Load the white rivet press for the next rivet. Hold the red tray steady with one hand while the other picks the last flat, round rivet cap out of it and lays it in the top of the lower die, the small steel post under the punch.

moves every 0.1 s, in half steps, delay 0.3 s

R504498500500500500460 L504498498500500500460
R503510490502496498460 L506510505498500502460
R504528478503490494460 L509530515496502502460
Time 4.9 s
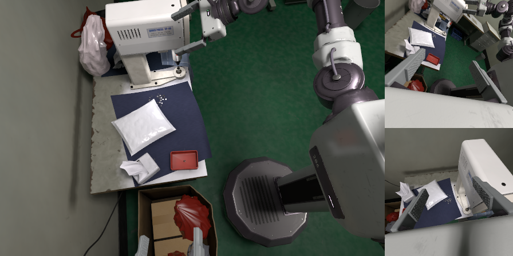C568 R486623375414552503489477597104e590598413 L489618243500542591593467515104e551600155

R507556459505480488460 L514556527494504505460
R507576447507474483460 L517576537493504507460
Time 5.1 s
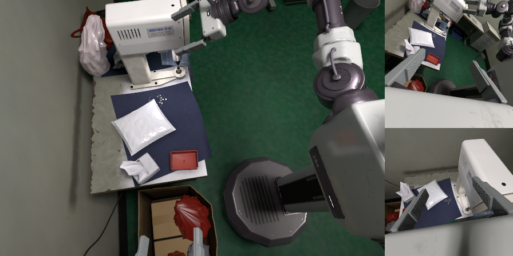C568 R486623375415552502489477597098e590598413 L489619243500542591593468515099e551600155

R508590435506468481460 L520592544491504509460
R510596431508466481460 L522598548489504511460
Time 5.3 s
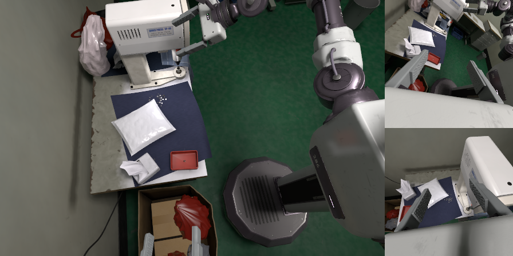C568 R486628372417555499482475595081e589599413 L490624245501543590594469514082e551602155

R512598429508464479460 L524602548489504509460
R512596431508464479460 L524600548489504509460
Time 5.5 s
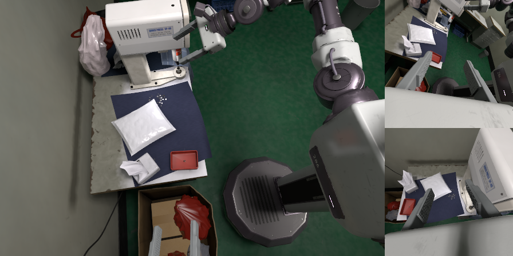C568 R487634367419559494474475593068e588600413 L491630248501545589595471514068e550604155

R512598431508464477500 L524604548489504509468
R512598433508466479500 L522602550487506511500
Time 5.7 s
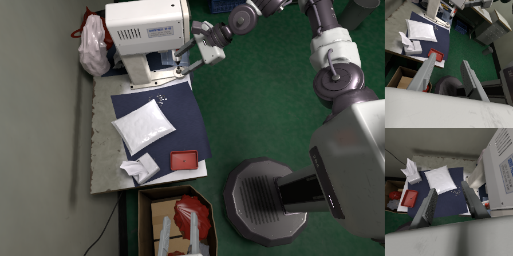C568 R488646359426566485459474588045e582604413 L493642254500550587596476514046e548609156

R512596433508466479500 L522602548487506511500
R514598433508466479500 L522600550489504511500
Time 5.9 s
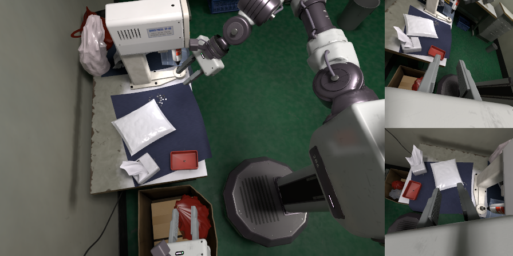C568 R489656352434571478447476581027e576609413 L496652259500553585597479513028e546613158

R514596433508464479500 L524602548489504509500
R514598433508464479500e420578461 L524602548489504509500e469540541
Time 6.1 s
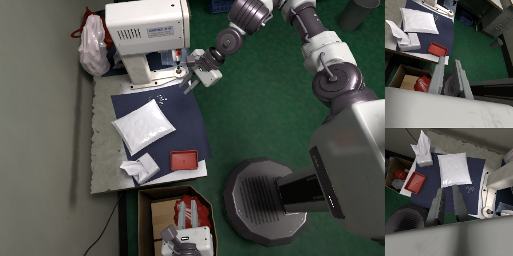C568 R489666346441576473436478574014e569616411 L497662264500557582598483512014e543617160

R514596435510464479500e424562458 L522600548489504509500
R514596433510466479500e424546456 L524604550489504509500
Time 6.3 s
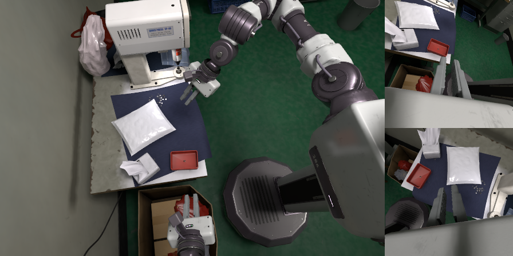C568 R490673341448580469429480568014e565620410 L499670268499559581598486511014e542619162

R512592433510466479500e424536452 L521600552489504511500
R510588429508466479500e421534443 L519594557489504511500
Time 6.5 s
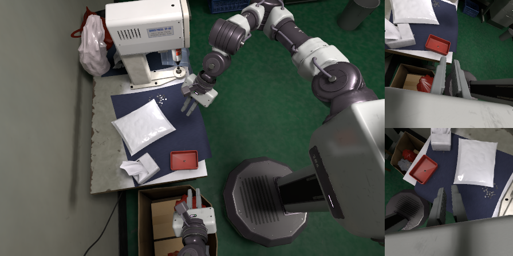C568 R491682335458584466420483558014e558627407 L501680273499562579599489510014e540623165

R505578423508468481500e416526435 L512578567489504509500
R499566416507472483500e413520425 L507562576491504507500
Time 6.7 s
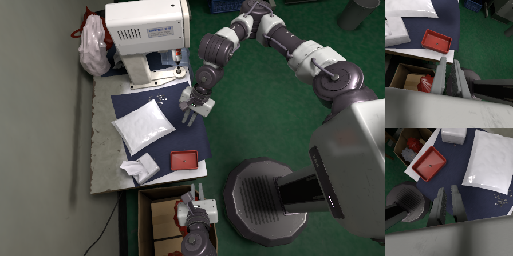C568 R492692328468588465413488548014e551632403 L503690278498565576599492509014e537627170

R493544422505480488500e422508429 L500540572493502507500
R494530434503486492500e438506437 L501528558
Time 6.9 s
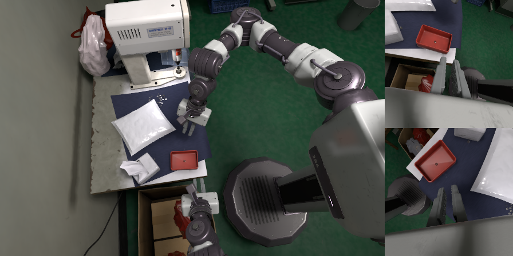C568 R493701322479591464407493537014e544635398 L505699284497567574600496508014e534632175

R496514458504492496500 L499514536498500502500
R500504478
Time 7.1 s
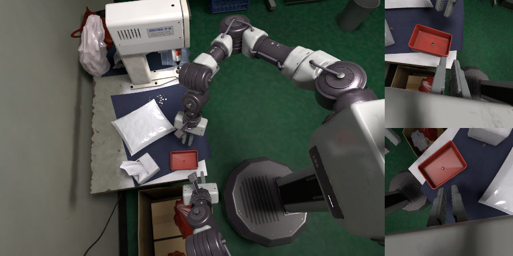C568 R493707314487592464404497528014e535637391 L505705291497570572600498506014e530636183

hold
hold
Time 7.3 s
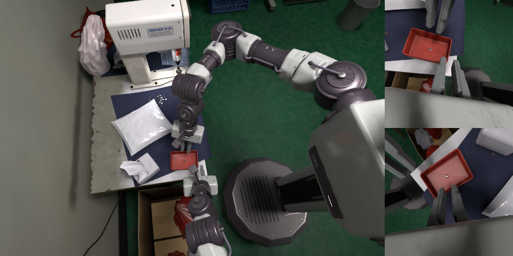C568 R492710307491593465403500524014e527638383 L504708297496570571600500506014e528638190

hold
hold
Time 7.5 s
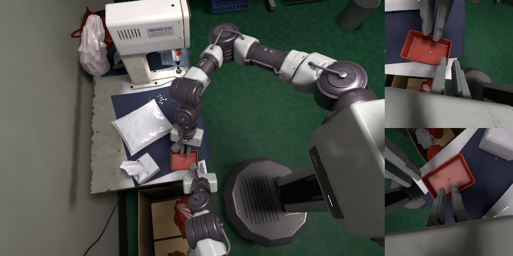C568 R491710306492593465403500523014e527638382 L504708298496571571600500506014e527638191

hold
L504496498
R504498498
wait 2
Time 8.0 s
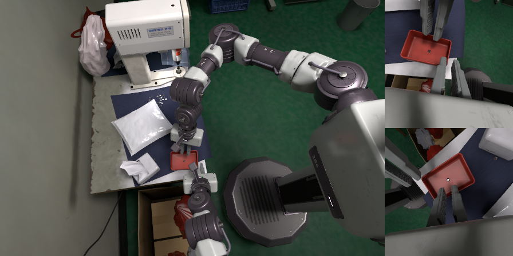C568 R491710306492593465403500523014e527638382 L504708298496571571600500506014e527638191

hold
R501506492 L501512512
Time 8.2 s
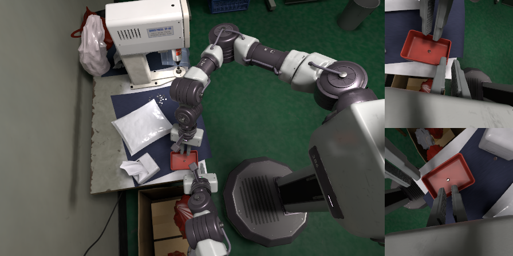C568 R492710306492593465403500523014e527638382 L505707298496571571600500506014e528638191

R499516484 L500526526
R498524478 L501532532
R496526476 L500528524
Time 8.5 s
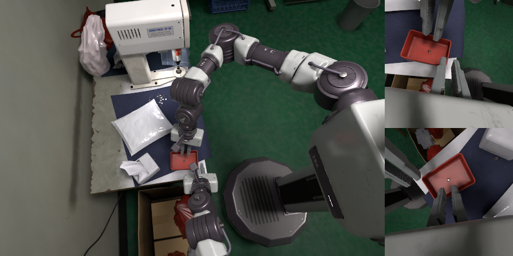C568 R492710306492593465403500523014e527638382 L505707298496571571600500506014e528638191

R498524478 L501522512
R498520480 L503520506
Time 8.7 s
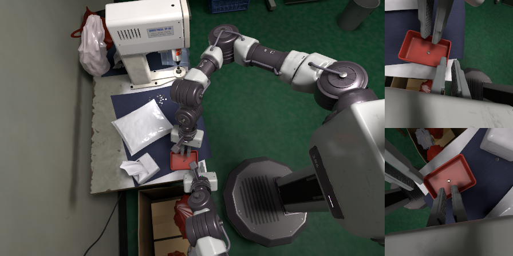C568 R492711305492593465403500523014e526639381 L505710300496570571600499506014e527640193

L500510502500500502500
R501502494
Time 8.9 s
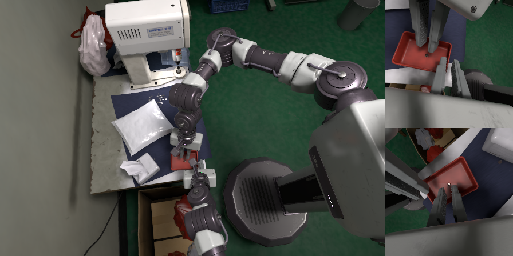C568 R491714303492593465403500523014e525641379 L504713303496570571600499506014e527642196

hold
hold
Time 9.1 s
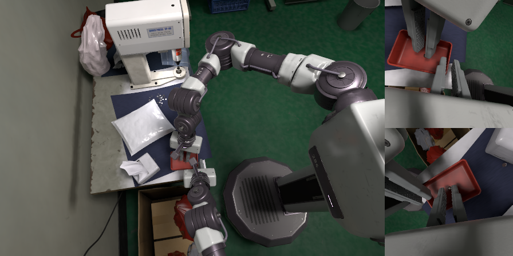C568 R491716301492593465403500523014e525642378 L504715304496571571600499506014e527644197

R501504494 L502498498500500500486
R499510490
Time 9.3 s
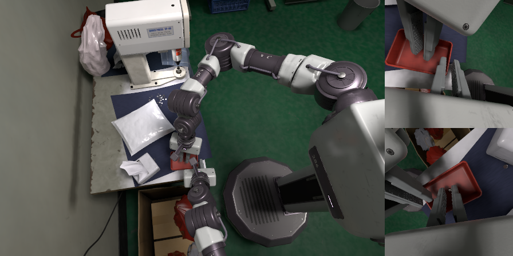C568 R490717301492593465403500523014e524643377 L504716304496571571600500506014e527644198

R499514490
R499512494
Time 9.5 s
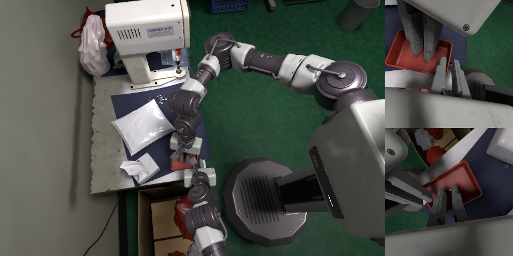C568 R490717301492593465403500523014e524643377 L504715304496571571600500506012e527644198

R502510496
R502508498
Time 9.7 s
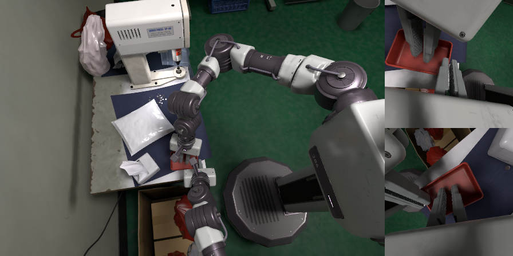C568 R490718300492593465403500523014e524643377 L504716304496571571600500506003e527644198

R502504498
hold
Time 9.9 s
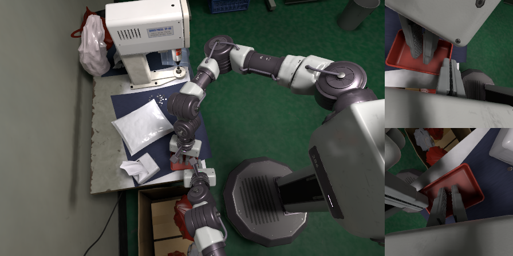C568 R490720299492593465403500523014e524645376 L504716304496571571600500506002e527644198

hold
hold
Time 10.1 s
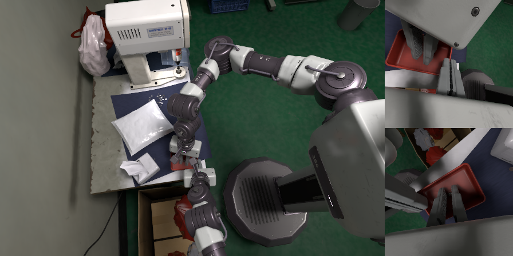C568 R490720299492593465403500523014e524645376 L504716304496571571600500506001e527644198

hold
R502500498500500500494
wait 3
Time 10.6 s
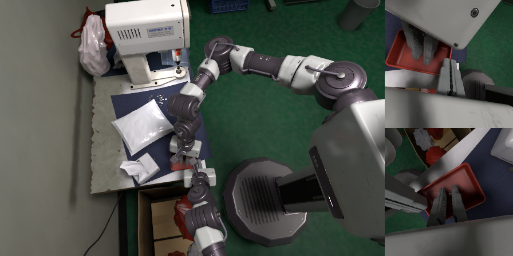C568 R490720299492593465403500523014e524645376 L504716304496571571600500506001e527644198

hold
hold
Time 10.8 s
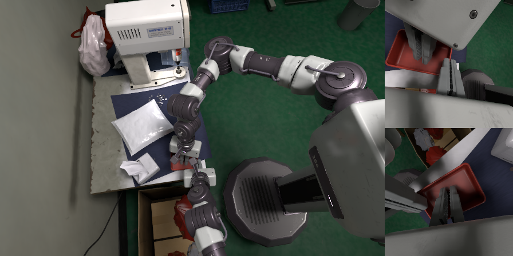C568 R490721299492593465403500523008e524645375 L504716304496571571600500506001e527644198

R502496500500500500496
R502492500
R502482498
R502468496
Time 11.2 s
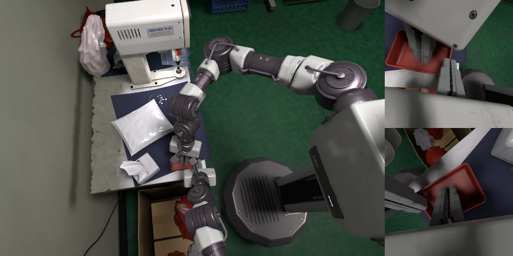C568 R490721299492593465403500523007e524645376 L504716304496571571600500506001e527644198

R502458496500500500510
R504456496
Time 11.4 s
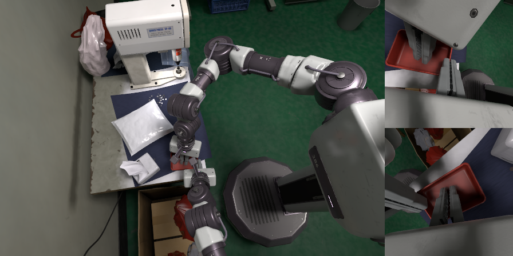C568 R490720299492593465403500523007e524645376 L504716304496571571600500506001e527644198

R504466498500500500497e492476501
R502480498500500500493e492480499
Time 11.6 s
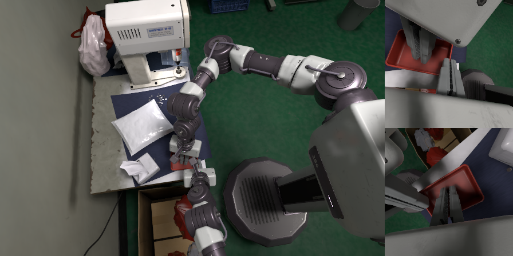C568 R490718299492593465403500523007e524644376 L504716304496571571600500506001e527644198

hold
hold
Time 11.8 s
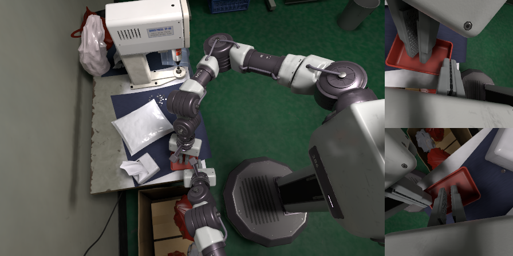C568 R490713298492593465403500523017e523640376 L504716304496571571600500506001e527644198

hold
hold
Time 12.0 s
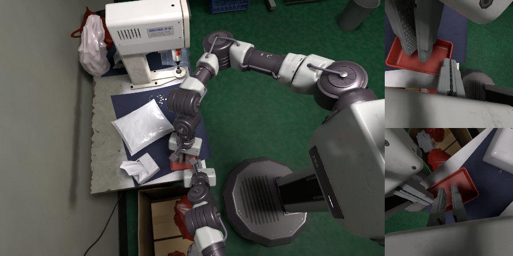C568 R490711299492593465403500523010e522639376 L504716304496571571600500506001e527644198

hold
hold
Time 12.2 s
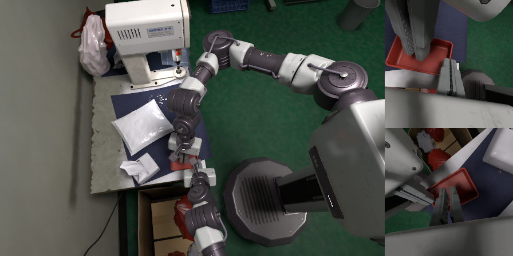C568 R490711298492593465403500523008e522639376 L504716304496571571600500506001e527644198

R502498502500500500506
R505502512
R508504525
R509506533
R509504531
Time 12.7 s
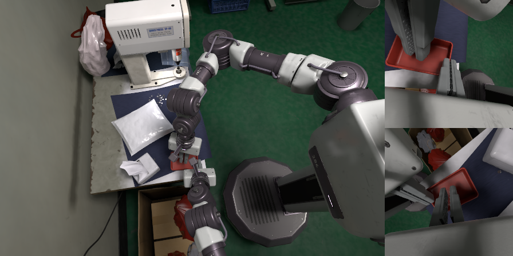C568 R490712299492593465403500523013e523639377 L504716304496571571600500506001e527644198

R506502518
R505500506
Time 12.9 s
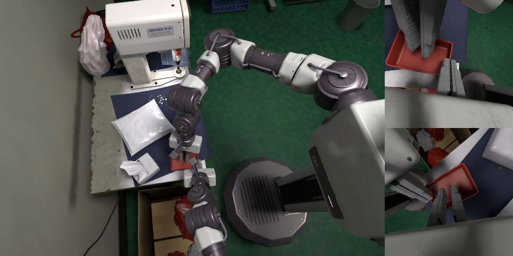C568 R491712303492593465403500523014e525639379 L504716304496571571600500506001e527644198

hold
hold
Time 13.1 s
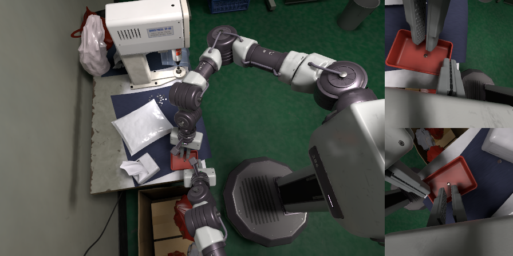C568 R491713305492593465403500523014e526639381 L504716304496571571600500506001e527644198

hold
R499510486
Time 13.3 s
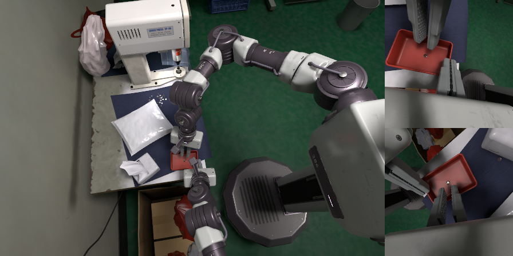C568 R491713305492593465403500523014e526639381 L504716304496571571600500506001e527644198

R498522474
R497528470
R498522478
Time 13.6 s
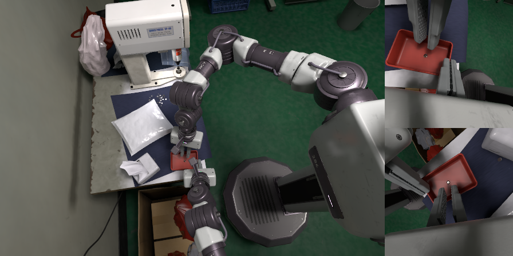C568 R491713305492593465403500523013e526639381 L504716304496571571600500506001e527644197

R501516486
R501514490500500502500
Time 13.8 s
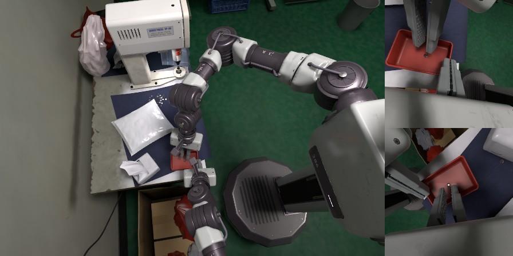C568 R491716302492593465403500523014e525641378 L504716304496571571600500506001e527644198

R501512492
R499512494
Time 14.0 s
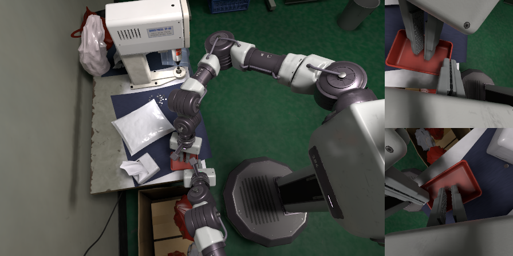C568 R490718300492593465403501523014e524642377 L504716304496571571600500506001e527644197

hold
R502502498
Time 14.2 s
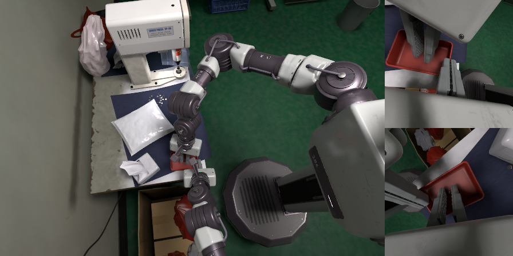C568 R490719300492593465403500523014e524643376 L504716304496571571600500506001e527644198

hold
hold
